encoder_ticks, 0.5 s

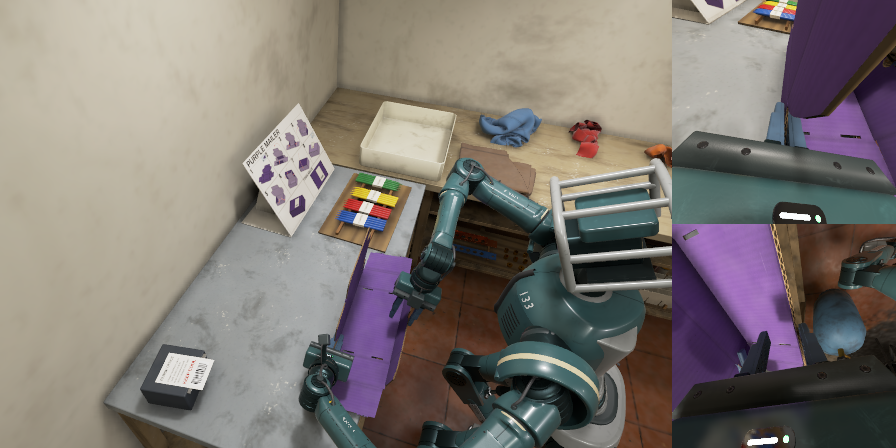R joints 104 12 -96 111 -93 69 1, 368 78 868, 19 26 -95, -96 -15 -24, 41. L joints 61 64 -73 92 -36 51 -87, 495 196 828, 18 -90 -40, -98 -16 -8, 3. Torso joints 256. Base. Camera 247 740 1803, 32 -65 -69, -89 -46 3
3228,2183,954,3312,994,2834,2058,41,2737,2780,1223,3099,1634,2631,1056,3,256,0,0,2048

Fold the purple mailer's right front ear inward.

3211,2500,934,3581,1002,2755,2034,1,2739,2778,1222,3095,1635,2640,1055,0,255,0,0,2048
